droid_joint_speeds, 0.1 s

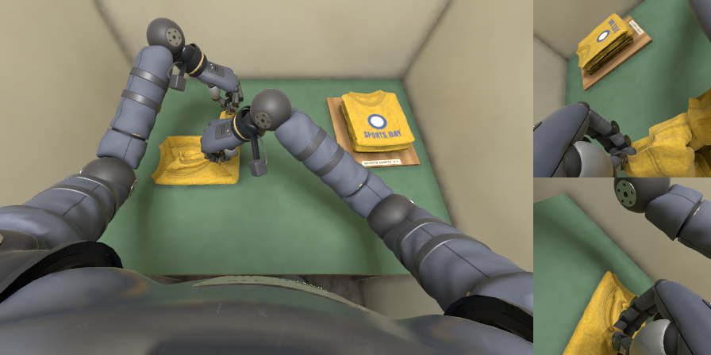R joints 37 1 -55 99 49 -77 -32, 404 157 916, 13 8 -99, -12 99 7, 0, tips 15 46 121, 18 61 125, 4 58 125, -13 53 121, -27 54 109. L joints 38 22 -18 84 60 -95 -52, 566 179 917, -1 5 -100, -26 96 5, 0, tips 12 -52 119, 23 -54 125, 4 -59 127, -12 -49 122, -28 -51 109. Torso joints 735. Base. Head 7 63. Camera 112 8 1426, 45 6 -89, 13 -99 0

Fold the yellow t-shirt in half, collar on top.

[-0.01, 0.00, -0.01, 0.00, -0.01, 0.01, -0.01, 1.00, 0.000, 0.000, 0.000, 0.000, 0.000, 0.000, 0.000, 0.000, 0.000, 0.000, 0.000, 0.000, 0.000, 0.000, 0.000, -0.06, -0.18, 0.23, 0.00, -0.23, -0.15, -0.12, 1.00, 0.000, 0.000, 0.000, 0.000, 0.000, 0.000, 0.000, 0.000, 0.000, 0.000, 0.000, 0.000, 0.000, 0.000, 0.000, 0.006, 0.000, 0.000, 0.00, 0.00, 0.00]
